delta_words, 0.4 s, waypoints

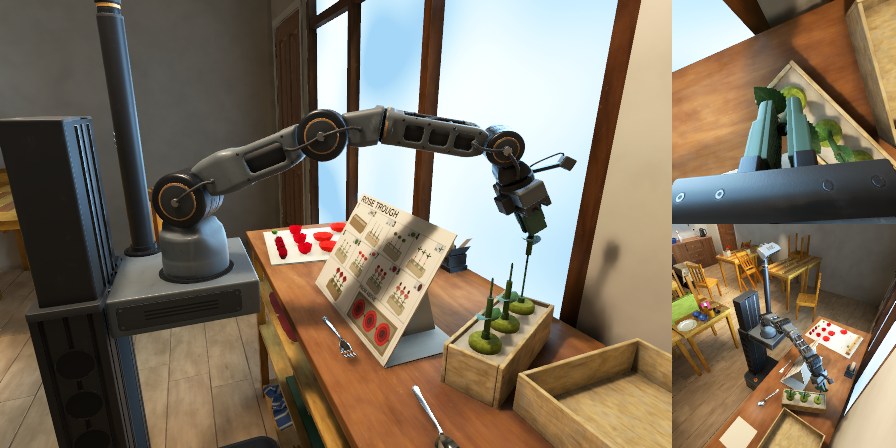R 407 230 770, 49 87 8, 17 0 -99, 10. Base. Camera 500, 0 28 96, 100 0 0

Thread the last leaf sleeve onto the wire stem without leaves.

R left 1 down 53 tipaway 0 close 9 B500500500
